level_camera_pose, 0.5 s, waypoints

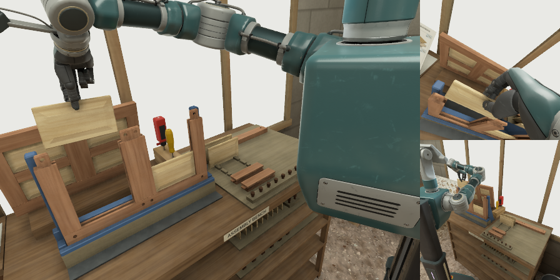R -325 139 544, -11 99 1, -53 -6 84, 3, tips 14 36 124, 24 53 126, 6 55 125, -10 42 56, -22 42 51. Base. Camera 567, -3 43 90, 100 8 0
R419535386489599501447494584003t500500500i500500500m500500500r500500500l500500500 B500500500

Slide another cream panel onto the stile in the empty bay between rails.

R419537386490599501447494584000t503520492i497489495m500491496r500499501
